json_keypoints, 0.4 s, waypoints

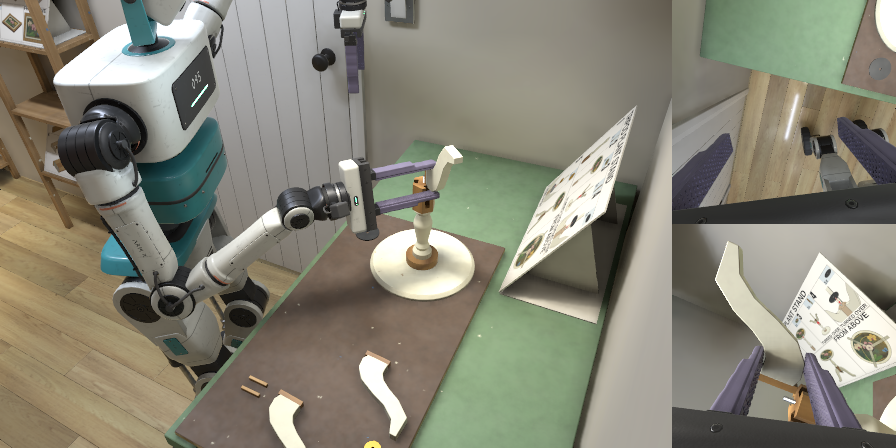R 614 -113 1070, 92 38 0, 10 -25 -96, 48. L 432 297 1099, 0 0 -100, 0 -100 0, 128. Base. Camera 598 -972 1652, -15 77 -62, 99 14 -8
{"right": {"points": [502.9, -158.8, 1069.5, 610.3, -104.7, 1102.7, 617.4, -121.7, 1036.9]}, "left": {"points": [432.1, 296.7, 1218.5, 432.3, 222.8, 1098.5, 432.1, 370.8, 1098.5]}, "base": [0.0, 0.0, 0.000]}

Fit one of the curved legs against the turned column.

{"right": {"points": [501.6, -158.8, 1058.7, 609.6, -106.1, 1087.2, 615.6, -120.2, 1030.9]}, "left": {"points": [432.0, 296.8, 1218.3, 432.2, 222.8, 1098.3, 432.0, 370.8, 1098.3]}}
